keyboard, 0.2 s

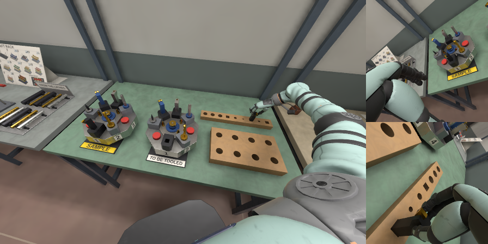R 439 491 524, 4 98 20, -98 0 19, 15, tips 13 25 104, 20 53 106, 5 53 105. L -391 157 42, 0 100 0, 33 0 -95, 81, tips 13 10 103, 18 -89 104, 3 -90 105. Base. Head -19 44. Camera 1433, 2 74 67, 100 -2 0

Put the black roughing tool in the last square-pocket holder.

R> x15 index 0 -1 -1
